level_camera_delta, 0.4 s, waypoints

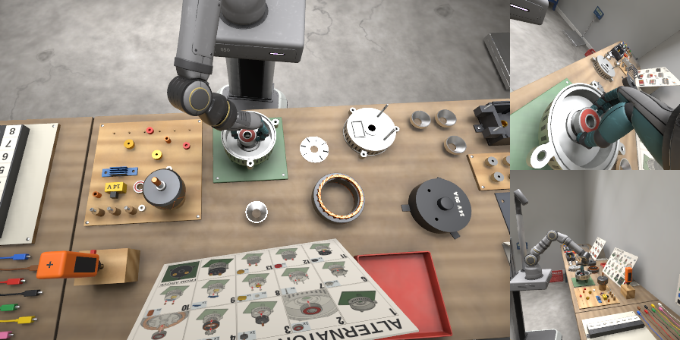R -9 598 314, 0 100 -1, 100 0 6, 40, tips 13 9 104, 18 63 105, 3 62 105. Base. Camera 674, 1 94 35, 100 -1 0

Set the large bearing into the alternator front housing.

R503505500500500500485t501515498i500490498m500494498 B500500500
